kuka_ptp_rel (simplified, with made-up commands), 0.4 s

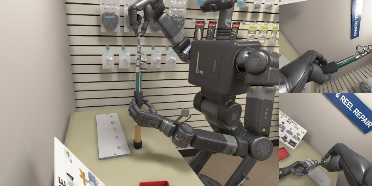R joints 139 13 -98 84 100 -81 69, 462 25 1297, 4 4 -100, 100 4 5, 0, tips 16 38 125, 16 57 126, 7 44 67, -10 42 60, -22 40 55. L joints 9 14 -17 103 119 -28 9, 466 31 1030, 2 -91 40, -100 -3 -1, 28, tips 15 -22 125, 20 -64 126, 5 -65 126, -12 -64 122, -28 -60 109. Torso joints 313. Base. Camera 750 646 1285, -40 -86 -31, -91 42 2

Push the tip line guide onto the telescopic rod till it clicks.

R: PTP_REL {A1 -0.51, A2 0.37, A3 -0.26, A4 1.61, A5 -0.70, A6 0.63, A7 1.24}
L: GRIP(12.8)
